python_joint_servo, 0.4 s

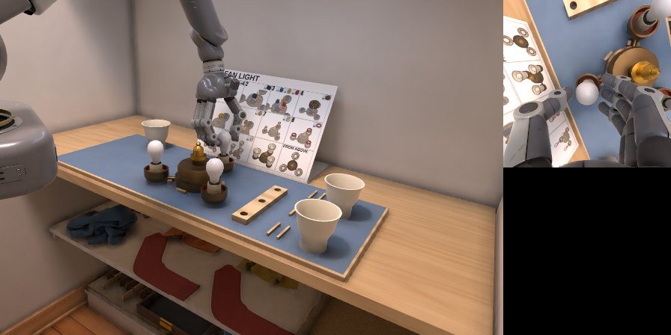R joints -11 47 22 87 -54 69 -149, 630 199 121, 4 -25 -97, -100 2 -5, 50, tips 0 -37 176, 30 33 178, 0 36 179, -30 34 178. Torso joints 790. Base. Camera 77 -646 440, 57 73 -38, 80 -60 6
arm.servo_j([-0.189, 0.819, 0.376, 1.519, -0.948, 1.198, -2.600])
arm.gripper.move(0.050)
arm.move_thumb(0.000, -0.037, 0.176)
arm.move_index(0.030, 0.033, 0.178)
arm.move_middle(0.000, 0.036, 0.179)
arm.move_ring(-0.030, 0.034, 0.178)
torso.move(0.790)
base.move(0.000, 0.000, 0.000)

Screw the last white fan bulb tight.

arm.servo_j([0.031, 0.799, 0.516, 1.583, -0.759, 1.042, -2.731])
arm.gripper.move(0.051)
arm.move_thumb(0.000, -0.038, 0.176)
arm.move_index(0.030, 0.035, 0.178)
arm.move_middle(0.000, 0.037, 0.179)
arm.move_ring(-0.030, 0.035, 0.178)
